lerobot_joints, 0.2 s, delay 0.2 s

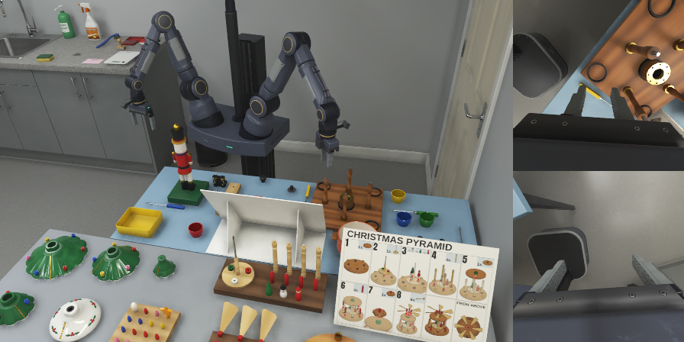R joints 10 1 -23 128 -24 42 -17, 271 -378 891, 0 0 -100, 0 -100 0, 110. L joints 81 10 19 102 -15 51 -94, 209 568 904, 0 0 -100, 63 78 0, 40. Torso joints 477. Base. Camera 1588 1106 1902, -69 -44 -58, -50 86 -6
{"right_j1.pos": 10.4, "right_j2.pos": 1.4, "right_j3.pos": -23.1, "right_j4.pos": 127.5, "right_j5.pos": -24.0, "right_j6.pos": 42.3, "right_j7.pos": -16.9, "right_grip.pos": 100, "left_j1.pos": 81.1, "left_j2.pos": 9.5, "left_j3.pos": 18.8, "left_j4.pos": 102.5, "left_j5.pos": -15.4, "left_j6.pos": 51.2, "left_j7.pos": -94.1, "left_grip.pos": 37, "t1.pos": 477.1, "forward.pos": 0.0, "left.pos": 0.0, "turn_left.pos": 0.0}

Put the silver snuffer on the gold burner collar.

{"right_j1.pos": 10.5, "right_j2.pos": 1.4, "right_j3.pos": -23.1, "right_j4.pos": 127.5, "right_j5.pos": -23.9, "right_j6.pos": 42.3, "right_j7.pos": -17.1, "right_grip.pos": 100, "left_j1.pos": 72.6, "left_j2.pos": 9.4, "left_j3.pos": 22.2, "left_j4.pos": 118.8, "left_j5.pos": -25.2, "left_j6.pos": 39.2, "left_j7.pos": -93.4, "left_grip.pos": 37, "t1.pos": 477.1, "forward.pos": 0.0, "left.pos": 0.0, "turn_left.pos": 0.0}
